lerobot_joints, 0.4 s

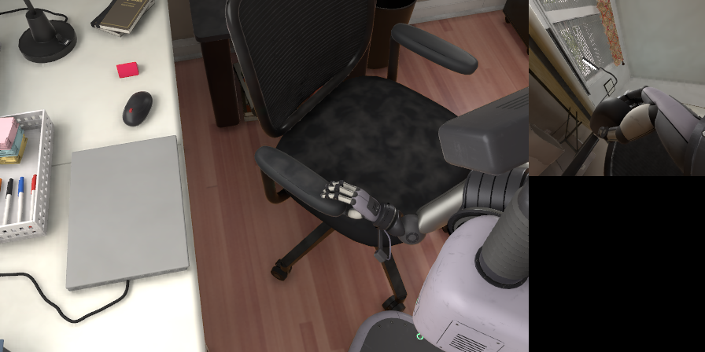R joints 155 121 -36 106 -115 69 -28, 378 -216 605, 95 14 -27, 27 4 96, 42, tips 13 14 105, 18 69 106, 4 69 105, -10 68 102. Torso joints 546. Camera 157 400 1658, 31 -48 -82, -88 -47 -5
{"j1.pos": 155.2, "j2.pos": 121.0, "j3.pos": -36.1, "j4.pos": 106.2, "j5.pos": -115.4, "j6.pos": 68.9, "j7.pos": -28.2, "grip.pos": 52, "thumb_x.pos": 12.8, "thumb_y.pos": 14.0, "thumb_z.pos": 104.8, "index_x.pos": 17.6, "index_y.pos": 68.7, "index_z.pos": 105.6, "middle_x.pos": 3.5, "middle_y.pos": 68.6, "middle_z.pos": 104.8, "ring_x.pos": -10.4, "ring_y.pos": 68.2, "ring_z.pos": 102.2, "t1.pos": 546.3}

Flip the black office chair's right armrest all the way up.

{"j1.pos": 146.6, "j2.pos": 106.6, "j3.pos": -28.3, "j4.pos": 123.1, "j5.pos": -95.6, "j6.pos": 63.5, "j7.pos": -35.5, "grip.pos": 28, "thumb_x.pos": 13.6, "thumb_y.pos": 29.7, "thumb_z.pos": 100.8, "index_x.pos": 17.6, "index_y.pos": 60.0, "index_z.pos": 104.1, "middle_x.pos": 3.5, "middle_y.pos": 64.5, "middle_z.pos": 104.2, "ring_x.pos": -10.4, "ring_y.pos": 66.2, "ring_z.pos": 102.2, "t1.pos": 546.5}
